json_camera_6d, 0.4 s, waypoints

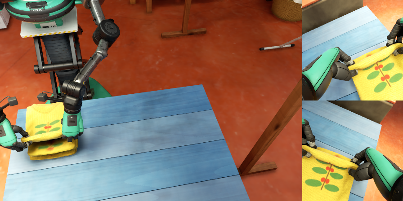R -481 152 987, 27 29 92, 17 92 -34, 4, tips 17 40 123, 21 60 125, 4 59 125, -12 54 122, -28 55 109. L -339 132 1004, -38 39 84, -17 -92 35, 3, tips 15 -35 125, 20 -53 126, 5 -53 126, -13 -48 122, -28 -49 109. Base. Camera 988, 1 -61 -79
{"right": {"position": [-0.481, 0.152, 0.987], "rotation": [0.946, -0.254, -0.200, 0.174, 0.923, -0.344], "gripper": 0.004, "thumb": [0.017, 0.040, 0.123], "index": [0.021, 0.060, 0.125], "middle": [0.004, 0.059, 0.125], "ring": [-0.012, 0.054, 0.122], "little": [-0.028, 0.055, 0.109]}, "left": {"position": [-0.339, 0.132, 1.004], "rotation": [-0.911, 0.014, -0.413, -0.171, -0.922, 0.347], "gripper": 0.003, "thumb": [0.015, -0.035, 0.125], "index": [0.020, -0.053, 0.126], "middle": [0.005, -0.053, 0.126], "ring": [-0.013, -0.048, 0.122], "little": [-0.028, -0.049, 0.109]}, "base": [0.000, 0.000, 0.000]}

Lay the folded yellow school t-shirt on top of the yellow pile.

{"right": {"position": [-0.478, 0.159, 0.986], "rotation": [0.946, -0.252, -0.203, 0.174, 0.926, -0.336], "gripper": 0.000, "thumb": [0.018, 0.056, 0.117], "index": [0.021, 0.049, 0.122], "middle": [0.004, 0.054, 0.123], "ring": [-0.012, 0.054, 0.122], "little": [-0.028, 0.055, 0.109]}, "left": {"position": [-0.336, 0.140, 1.003], "rotation": [-0.911, 0.017, -0.413, -0.171, -0.925, 0.338], "gripper": 0.000, "thumb": [0.017, -0.060, 0.116], "index": [0.020, -0.040, 0.121], "middle": [0.005, -0.044, 0.122], "ring": [-0.013, -0.047, 0.122], "little": [-0.028, -0.049, 0.109]}, "base": [0.000, 0.000, 0.000]}
